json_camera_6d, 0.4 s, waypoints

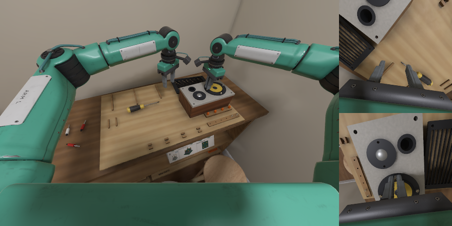R 215 -149 630, 0 64 77, -36 -72 59, 8. L -4 -165 614, 0 64 77, -62 60 -50, 52. Base. Head 0 50. Camera 538, 0 -63 -77
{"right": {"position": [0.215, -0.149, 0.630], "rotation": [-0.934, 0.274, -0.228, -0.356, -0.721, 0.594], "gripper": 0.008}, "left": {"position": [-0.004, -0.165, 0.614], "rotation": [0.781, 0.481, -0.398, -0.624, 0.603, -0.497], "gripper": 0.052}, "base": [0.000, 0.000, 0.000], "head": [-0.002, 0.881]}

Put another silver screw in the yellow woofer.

{"right": {"position": [0.215, -0.146, 0.634], "rotation": [-0.934, 0.275, -0.228, -0.357, -0.721, 0.594], "gripper": 0.000}, "left": {"position": [-0.004, -0.165, 0.614], "rotation": [0.781, 0.481, -0.398, -0.624, 0.603, -0.496], "gripper": 0.052}, "base": [0.000, 0.000, 0.000], "head": [-0.002, 0.881]}
